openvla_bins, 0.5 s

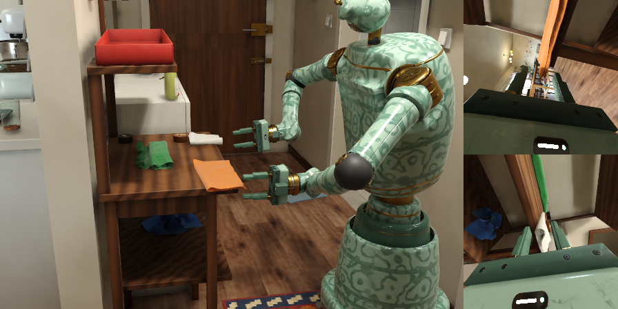R 18 -57 1828, -97 15 -16, -9 -94 -32, 40. L 45 96 1441, -98 5 -18, -1 95 32, 50. Base. Camera 1324, 0 -95 -31

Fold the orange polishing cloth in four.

128 128 128 128 128 128 94 118 129 127 128 128 126 117 128 128 128
